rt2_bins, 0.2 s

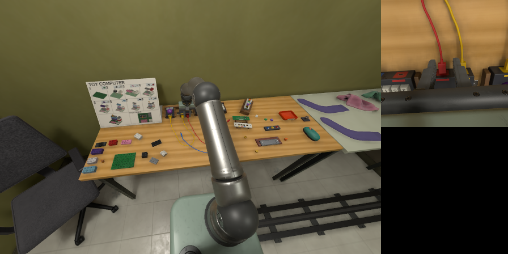R 687 95 54, 1 0 -100, -4 100 0, 28. Base. Head -6 50. Camera 10 142 729, 64 -7 -77, -11 -99 0

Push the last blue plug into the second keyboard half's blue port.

0 98 139 135 128 128 139 189 128 128 128 128 128
